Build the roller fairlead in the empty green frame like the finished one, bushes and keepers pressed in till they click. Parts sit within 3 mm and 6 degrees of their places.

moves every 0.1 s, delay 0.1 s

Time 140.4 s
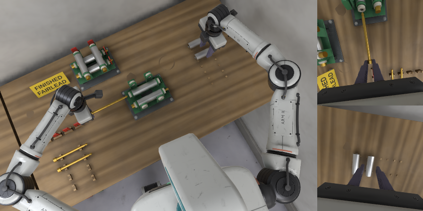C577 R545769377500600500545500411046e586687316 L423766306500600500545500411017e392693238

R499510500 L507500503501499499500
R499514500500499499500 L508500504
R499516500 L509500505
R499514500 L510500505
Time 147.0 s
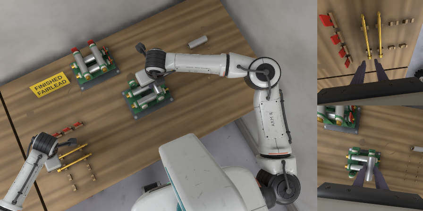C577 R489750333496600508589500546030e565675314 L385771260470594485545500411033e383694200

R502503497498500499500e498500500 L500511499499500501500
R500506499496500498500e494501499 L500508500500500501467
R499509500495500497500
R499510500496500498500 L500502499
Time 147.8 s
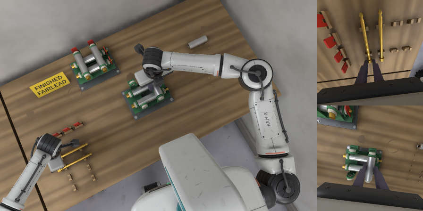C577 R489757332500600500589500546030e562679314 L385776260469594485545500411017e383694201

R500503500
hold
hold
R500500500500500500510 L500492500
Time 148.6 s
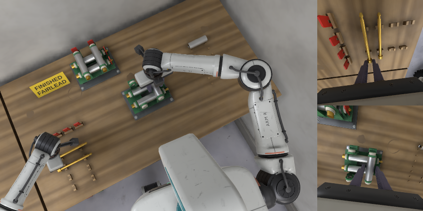C577 R489758332500600501589500546040e562679315 L387769260470594484548500412017e383692202

R500499500500500500506 L546484507499484500500
R500492500 L551488507499483500500
R501484501 L552489507500482499500e506494538
R503478503500502500500 L552489507500482499500e508492538
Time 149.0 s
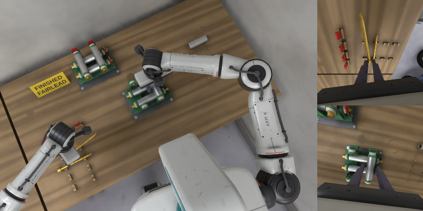C577 R489756332500600501589500546046e562677314 L407761263473594477567501426017e385691217

R506477506500506501500 L553489507500482499500
R512487512501511502500 L553489507500481499500e514491539
R516496518501515503500 L553488508500481499500e516484537
R519502522501517503500 L553489508500482499500
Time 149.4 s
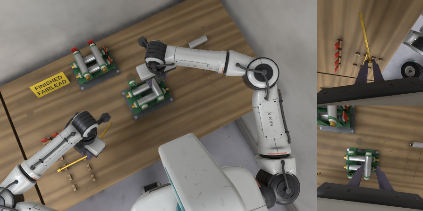C577 R493748336498600502594501535046e568674314 L430756265481594471585500447017e391686235

R520503523501518503500 L552489508501482499500
R520504523501519504500 L552488508501481499500
R520507522501519504500 L553489508500481499500
R521508523501518503500 L553489508500482500500e524492530
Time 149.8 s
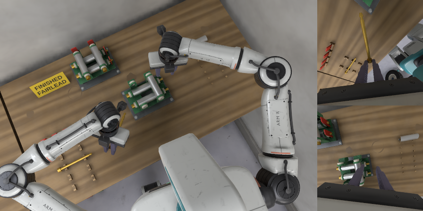C577 R502750346493600504600506507046e577676315 L453751269490594467596500472017e400683249

R520508523501518503500 L553490509500482500500e526489528
R520508523501519504500 L553491509501482499500
R521508523501519503500 L553493509501481499500
R521508524501518503500 L553495509501481499500
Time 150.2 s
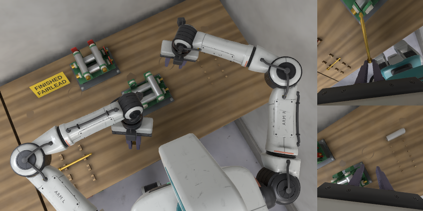C577 R511754356490599508597512479046e584678315 L477747272499594465600501499017e413680261

R520508523501518503500 L553498509500482499500
R520508523501518503500 L554503509500482499500
R521507523502518503500 L553507509501482500500
R521508523502519504500 L549510509501483500500
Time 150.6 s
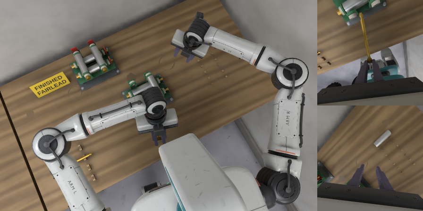C577 R520757367488599512587516454046e589681315 L500747276509594466597501526017e427680271

R521508524501519504500e508502499 L543512509501484499500
R520508524501518503500 L527517509501489499500
R520507523501518503500 L511521510501495500500
R521508522501519503500 L500516510501498500500
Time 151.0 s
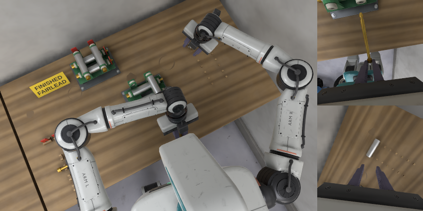C577 R529761377487598517570521432046e592683314 L516754279515594469590501544017e436684275

R521508523502518503500 L496509510
R518509521502516503500
R514511518501513503500 L498501502500500500500
R508513513501508502500
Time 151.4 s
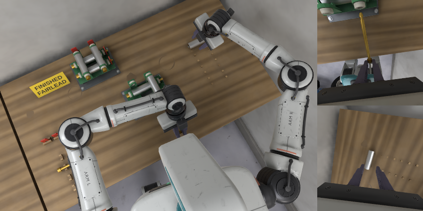C577 R537764385488597522551525418046e593685314 L515757282515594469589500545017e435685275

R502514508500504500500
R499510504
hold
hold
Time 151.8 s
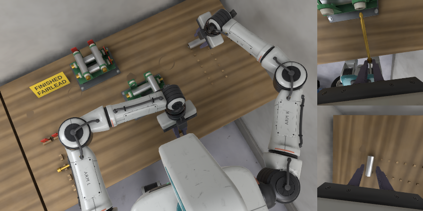C577 R539769389488597522544525414046e591688315 L515757283515594469589500545017e435685275

hold
R499504501 L499500503
R498509502501500500500 L498500507
R497513503 L497500509
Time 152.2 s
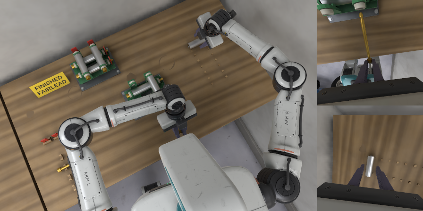C577 R539771389488597523544526414046e590689315 L514757284515594469589500545017e436686275

R497514503 L496499509501500500500
R498513503 L495499509
R499510502500499501460 L494499510
R499505501500500501460 L493500513
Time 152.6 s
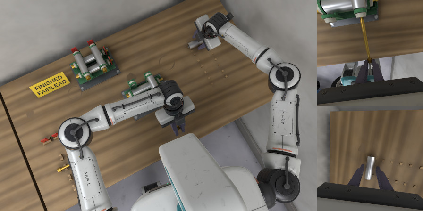C577 R538776391488597523544526414046e588693316 L513757287516594470589500545017e435686275

R500502501500500500460 L492500516
L490500520
L488500523
R500500499500500500471 L488500524
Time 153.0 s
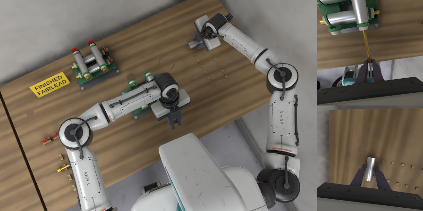C577 R538777391488596523544526414029e588693316 L509757295516594470589500545017e436687275

L488499524
L488499523
L489500521
L491500517
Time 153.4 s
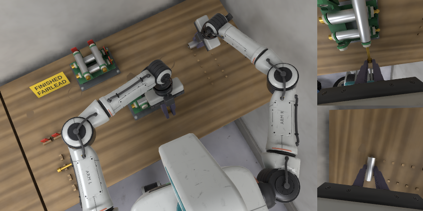C577 R538777391488596524544527414029e588693316 L503757306516594470589500545017e438689276

L493500514
L493500513
L493500513e506499502
L494500512e508497503
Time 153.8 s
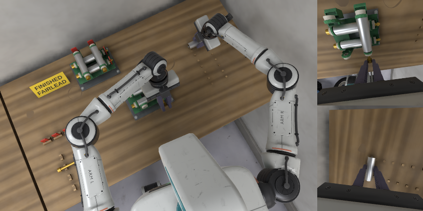C577 R538777391488596524544527414029e588693316 L500757312516594470589500545017e440689277

L495499510
L497499506
hold
hold
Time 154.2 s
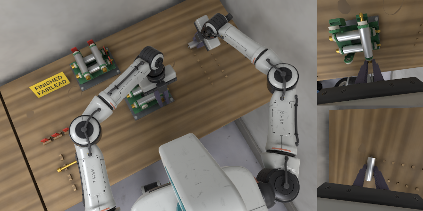C577 R538777391488596524544527414029e588693316 L499757315516594469589500545017e442689277

L500500501500500500513
hold
hold
hold
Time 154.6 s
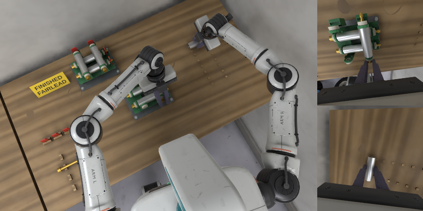C577 R537777391488596524544527414029e588693316 L499757315516594469589500545017e442689277

hold
hold
R500499499
R500492499
R500483499 L500499499500500500503
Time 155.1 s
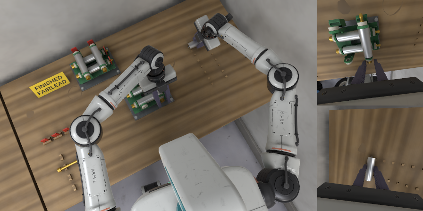C577 R537777391488596524544527414029e588693316 L499757315516594469589500545030e442689277

R496473497500497500500 L500492498
R491468491500494499500 L500485496
R483473483500489497500 L496480491500503500500
R477481476500484496500e498484499 L489480486500506500500
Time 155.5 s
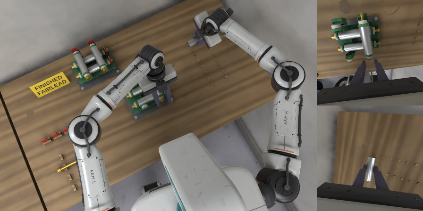C577 R534765387488597522552525419029e590687315 L498752313515594469590500544033e440686276

R473485473500482497500e497484499 L475489481500511500500
R473486472500482497500e495488500 L463500476500515500500
R473487472500482496500 L457506473500517500500
R473486473500482496500 L455507473499518500500
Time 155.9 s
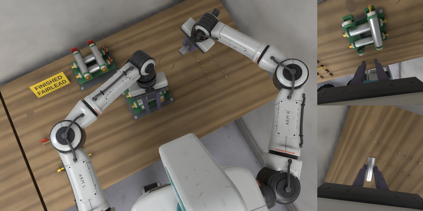C577 R522759375488597519574522436029e588681315 L484750304509594468597500524033e426684271

R473485472499482497500 L455507473499519500500
R474485472499482497500 L455507473499519500500e469498479
R473486472500481496500 L455506473500519501500
R473486473500481496500 L455506473500518501500
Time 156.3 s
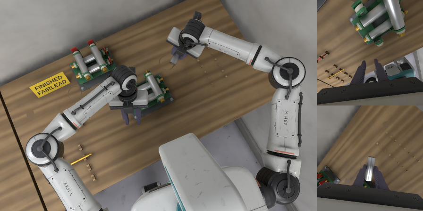C577 R510753363488598515590517460029e583677315 L464753292499594467600500496033e412684261

R474486473499482496500 L454507473499518501500
R474486472499482497500 L455507474499519500500
R474488472500482497500 L455506474499519500500
R474489473500482497500e479490497 L455506474499518501500e475500468
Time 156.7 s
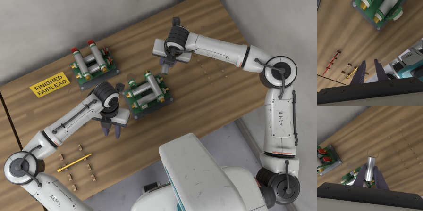C577 R499747351490599512598512486029e575674315 L444756281490594468595500468033e399686248

R473492473500482496500 L455507474500518501500e477499464
R474495473500482496500 L456507474500519500500e479501462
R474496473500482497500 L455506474499519500500
R474495473500482497500 L455506474499518501500
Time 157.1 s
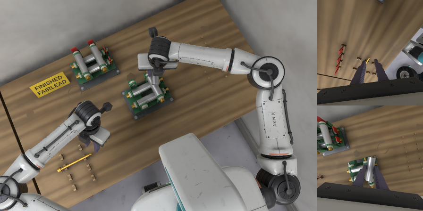C577 R487744339492599509599506514029e564671313 L424759269481594472582500443033e389686231

R474496472499482496500 L456507474500518501500
R474496473499483497500 L456507475500519500500
R478500477500485497500 L456507475500519500500
R483504482500488498500 L457507475500518501500
